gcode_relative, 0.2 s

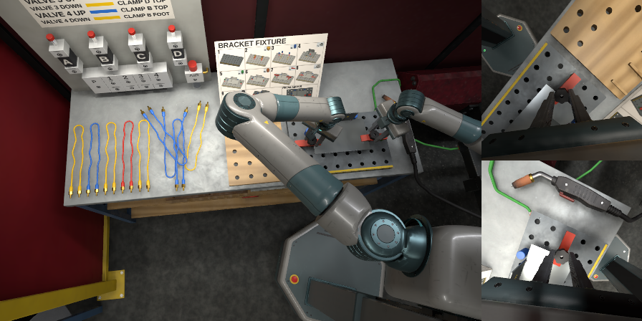R 533 109 71, 0 -1 -100, -82 -57 0, 36. L 450 345 70, 0 0 -100, 35 94 0, 36. Base. Camera -40 532 1199, 29 6 -96, 24 -97 2

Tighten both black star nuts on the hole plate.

T1 G91 G1 X-0.1 Y0.1 Z0.9 A-0.1 B0.1 C23.3 S46.8
T2 G91 G1 X0.0 Y0.0 Z0.0 A0.0 B0.0 C0.0 S0.1
